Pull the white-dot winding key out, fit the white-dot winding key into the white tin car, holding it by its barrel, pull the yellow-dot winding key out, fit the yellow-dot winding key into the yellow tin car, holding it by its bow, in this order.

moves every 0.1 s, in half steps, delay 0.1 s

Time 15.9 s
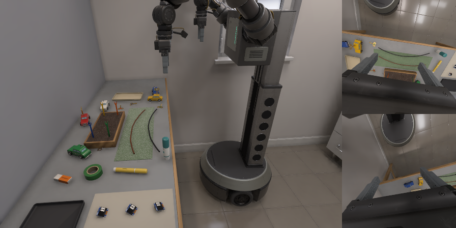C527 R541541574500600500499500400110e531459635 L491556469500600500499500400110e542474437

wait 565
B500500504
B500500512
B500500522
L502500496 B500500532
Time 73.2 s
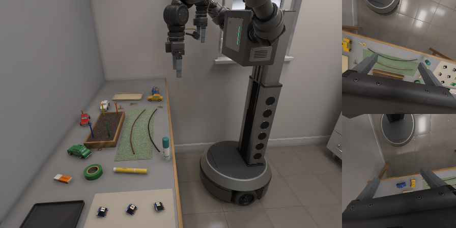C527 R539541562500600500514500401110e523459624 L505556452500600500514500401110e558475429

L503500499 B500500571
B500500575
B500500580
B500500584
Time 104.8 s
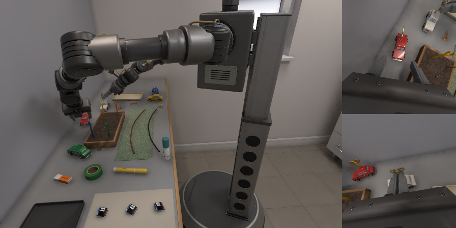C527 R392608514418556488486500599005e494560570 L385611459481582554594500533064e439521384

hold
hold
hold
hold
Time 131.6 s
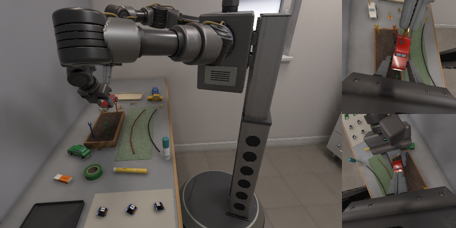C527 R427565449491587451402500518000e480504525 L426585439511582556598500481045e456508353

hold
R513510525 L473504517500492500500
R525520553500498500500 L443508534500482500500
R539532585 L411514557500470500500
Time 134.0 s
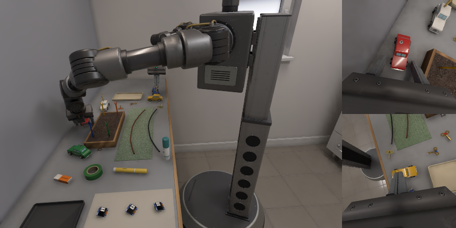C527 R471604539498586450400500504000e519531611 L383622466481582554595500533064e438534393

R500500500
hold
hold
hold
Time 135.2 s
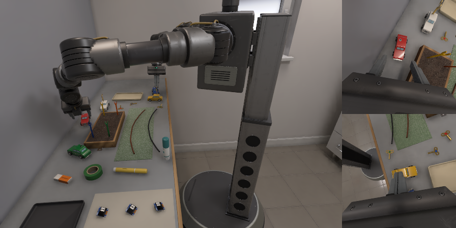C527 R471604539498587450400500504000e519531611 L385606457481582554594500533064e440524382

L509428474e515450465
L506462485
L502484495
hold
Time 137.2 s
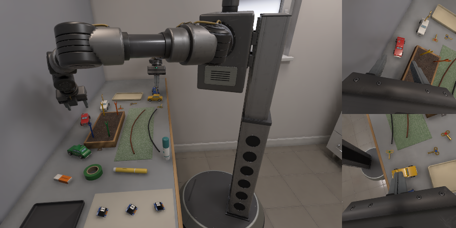C527 R471604539498587450400500504000e519531611 L387594453481582554595500533064e442515375

hold
hold
hold
hold
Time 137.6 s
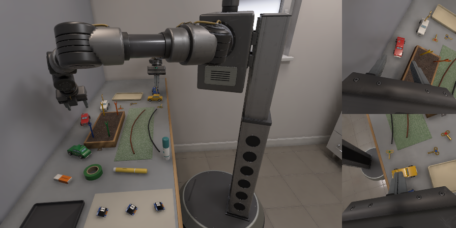C527 R471604539498587450400500504000e519531611 L387594453481582554595500533064e442515375

hold
hold
hold
hold
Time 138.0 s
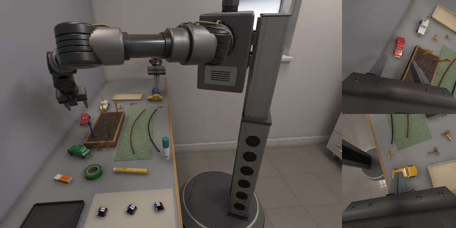C527 R471604539498587450400500504000e519531611 L387594453481582554595500533064e442515375

hold
hold
hold
hold
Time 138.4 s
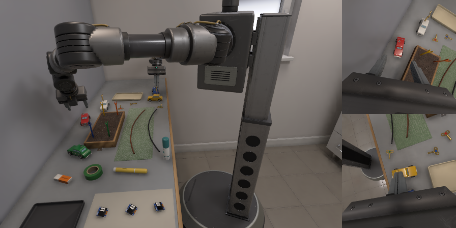C527 R471604539498587450400500504000e519531611 L387594453481582554595500533064e442515375

hold
hold
hold
hold
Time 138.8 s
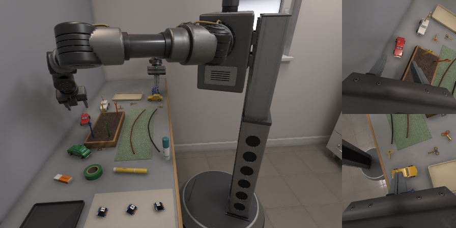C527 R471604539498587450400500504000e519531611 L387594453481582554595500533064e442515375

hold
hold
hold
hold
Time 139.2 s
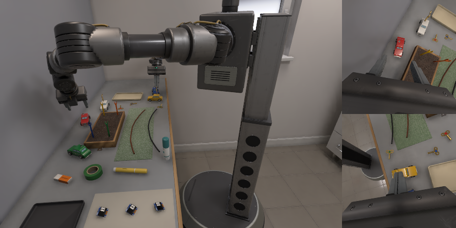C527 R471604539498587450400500504000e519531611 L387594453481582554595500533064e442515375

hold
hold
hold
hold
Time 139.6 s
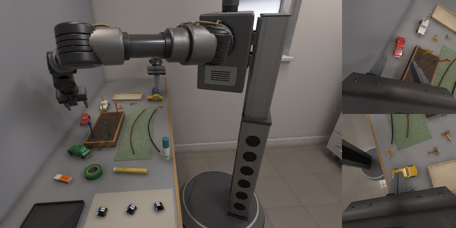C527 R471604539498587450400500504000e519531611 L387594453481582554595500533064e442515375

hold
hold
hold
hold
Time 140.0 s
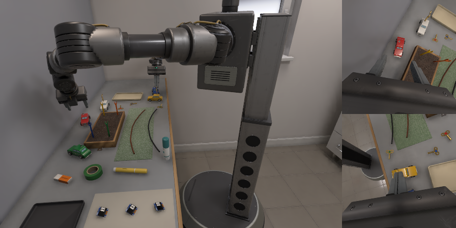C527 R471604539498587450400500504000e519531611 L387594453481582554595500533064e442515375

hold
hold
hold
hold
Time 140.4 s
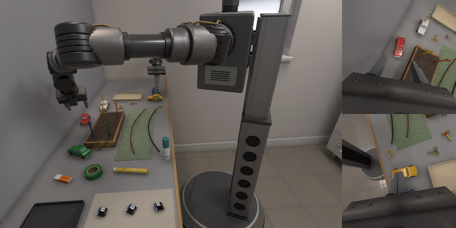C527 R471604539498587450400500504000e519531611 L387594453481582554595500533064e442515375

hold
hold
hold
hold
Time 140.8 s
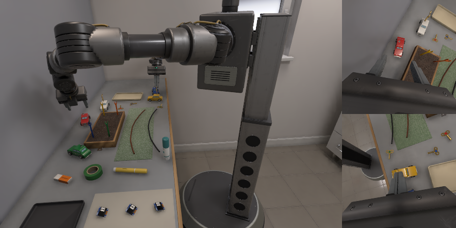C527 R471604539498587450400500504000e519531611 L387594453481582554595500533064e442515375

hold
hold
hold
hold
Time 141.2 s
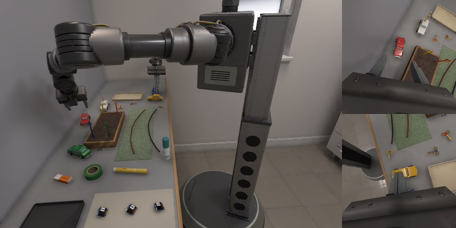C527 R471604539498587450400500504000e519531611 L387594453481582554595500533064e442515375

hold
hold
hold
hold
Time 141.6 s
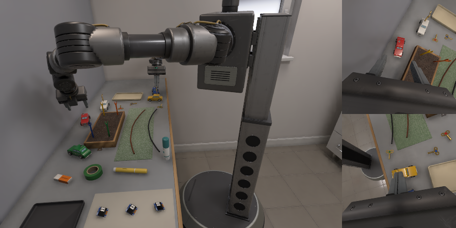C527 R471604539498587450400500504000e519531611 L387594453481582554595500533064e442515375

hold
hold
hold
hold
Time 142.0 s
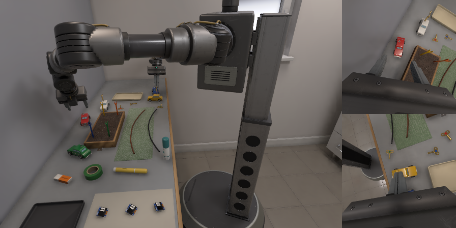C527 R471604539498587450400500504000e519531611 L387594453481582554595500533064e442515375

hold
hold
hold
hold
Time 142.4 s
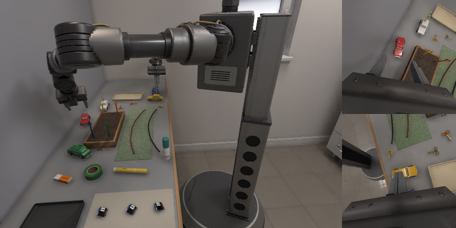C527 R471604539498587450400500504000e519531611 L387594453481582554595500533064e442515375

hold
hold
hold
hold
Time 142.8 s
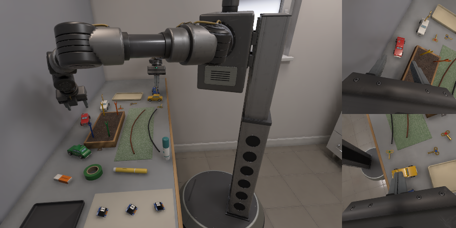C527 R471604539498587450400500504000e519531611 L387594453481582554595500533064e442515375

hold
hold
hold
hold
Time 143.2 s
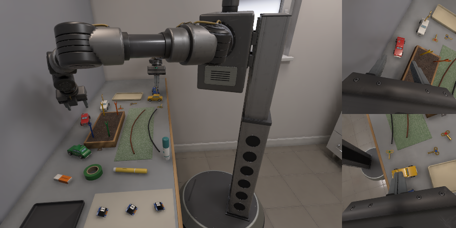C527 R471604539498587450400500504000e519531611 L387594453481582554595500533064e442515375

hold
hold
hold
hold
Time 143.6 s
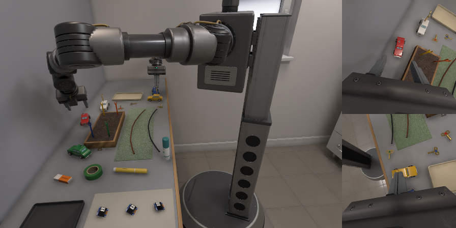C527 R471604539498587450400500504000e519531611 L387594453481582554595500533064e442515375

hold
hold
hold
hold
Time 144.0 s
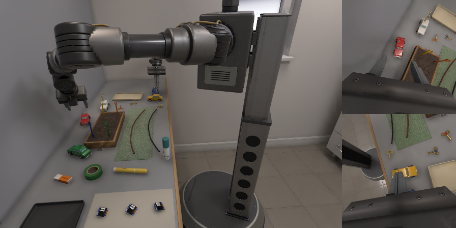C527 R471604539498587450400500504000e519531611 L387594453481582554595500533064e442515375

hold
hold
hold
hold
